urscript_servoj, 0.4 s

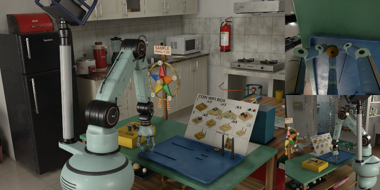R joints -12 36 130 -4 10 42, 345 81 36, 0 1 -100, 90 -44 -1, 22, tips 0 -20 146, 17 10 146, -15 9 146. Torso joints 313. Base. Camera -834 -1096 804, 68 69 -26, 70 -71 -5
servoj([-0.2166, 0.6200, 2.2719, -0.0740, 0.1688, 0.7413])
rq_move(215)
set_thumb([0.000, -0.020, 0.146])
set_index([0.017, 0.010, 0.146])
set_middle([-0.015, 0.009, 0.146])
set_torso([0.313])
set_base([0.000, 0.000, 0.0000])

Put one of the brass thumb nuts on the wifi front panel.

servoj([-0.3073, 0.5593, 2.1251, -0.0569, 0.3774, 0.6479])
rq_move(242)
set_thumb([0.000, -0.008, 0.141])
set_index([0.002, 0.001, 0.138])
set_middle([-0.002, 0.001, 0.139])
